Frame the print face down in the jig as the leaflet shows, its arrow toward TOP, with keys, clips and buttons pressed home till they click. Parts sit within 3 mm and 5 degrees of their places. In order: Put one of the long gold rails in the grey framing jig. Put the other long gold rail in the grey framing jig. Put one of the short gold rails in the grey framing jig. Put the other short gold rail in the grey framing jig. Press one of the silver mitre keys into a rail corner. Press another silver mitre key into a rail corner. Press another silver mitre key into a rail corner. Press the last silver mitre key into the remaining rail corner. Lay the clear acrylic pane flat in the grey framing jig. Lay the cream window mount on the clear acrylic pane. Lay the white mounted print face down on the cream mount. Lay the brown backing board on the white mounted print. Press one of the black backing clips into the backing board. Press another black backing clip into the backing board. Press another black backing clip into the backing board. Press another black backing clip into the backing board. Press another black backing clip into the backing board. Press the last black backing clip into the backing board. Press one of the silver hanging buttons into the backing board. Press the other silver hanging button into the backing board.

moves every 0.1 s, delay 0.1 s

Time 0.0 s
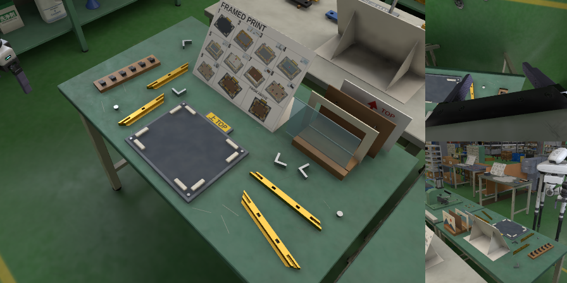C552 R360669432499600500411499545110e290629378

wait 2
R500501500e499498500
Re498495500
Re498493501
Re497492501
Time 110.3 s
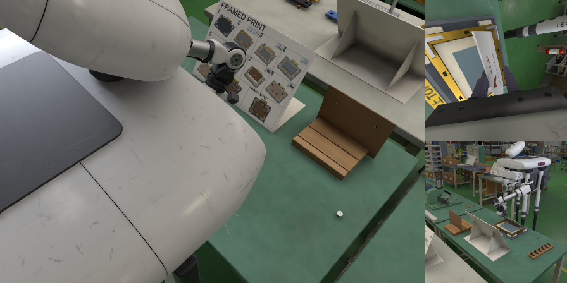C552 R488697419453576455445435447032e437618418

R514517513505500495500
R517526516506500493500
R516531515507500493500
R513531512507500493500
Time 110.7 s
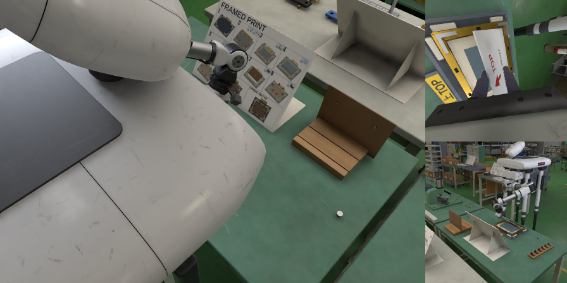C552 R492702422457581459443441444032e438622420

R510528509506500493500
R506523506505500494500
R504519504504500496500
R503515503503500497500
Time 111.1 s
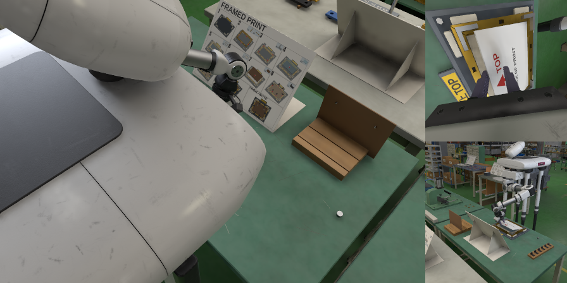C552 R497715428466588467437453438032e438629421

R503512503503500497500
R503506503
R503502503
R503500503
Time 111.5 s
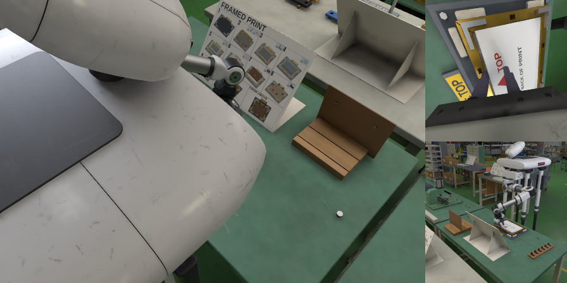C552 R498720429469591471435458437032e437632421

R503500502
R502500502
R501500501
hold
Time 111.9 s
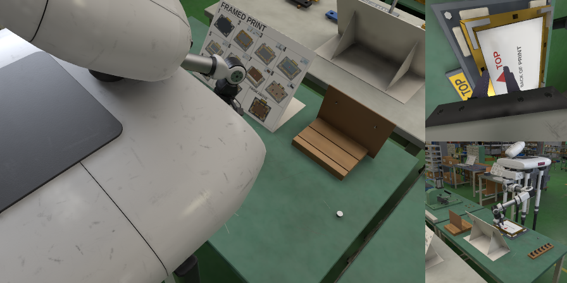C552 R499720430469591471435458437032e438632422

hold
R505487499500500500504
R512473499501500499500
R529467498502500498500
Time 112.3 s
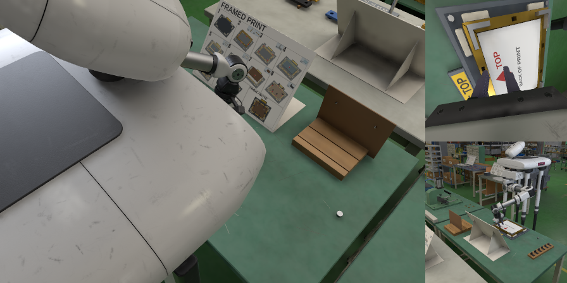C552 R501717430470591471435458437032e439631422

R545468496503500497500
R555472494504500496500
R558475494504500496500
R559477494504500495500
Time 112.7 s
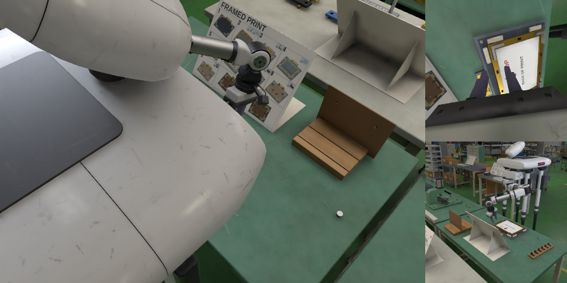C552 R520704428474594476433465435036e448625426

R560478494504500495500
R560479494504500495500
R561480494504500495500
R561480494504499495500
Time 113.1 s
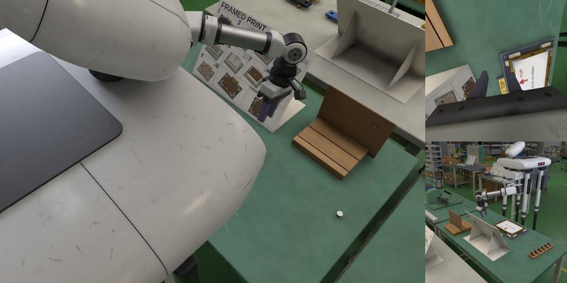C552 R546694426480596482431473433036e466622431

R561480493504500495500
R560481494504500495500
R560481494505500495500
R561482494505500495500
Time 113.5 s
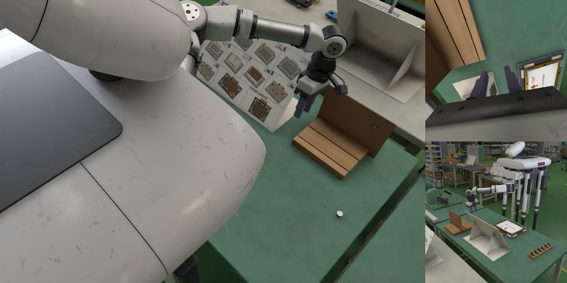C552 R572686423487598487430482431036e487620432

R562482494505500495500
R561483494504500495500
R561484494505500495500
R561488495505500495500
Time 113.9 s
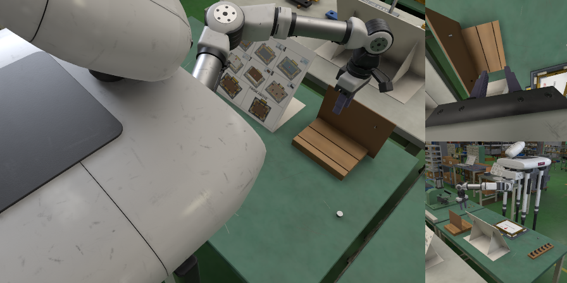C552 R598678421493600493429491430036e509618428

R559492495505500495500
R546501496504500496500
R530509498
R514510500
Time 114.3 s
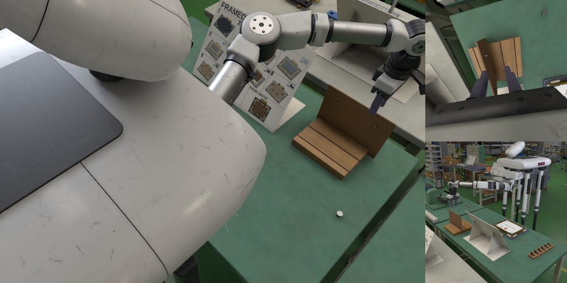C552 R620676418499600499428499430036e529619420

R504504501501500499500
hold
hold
hold
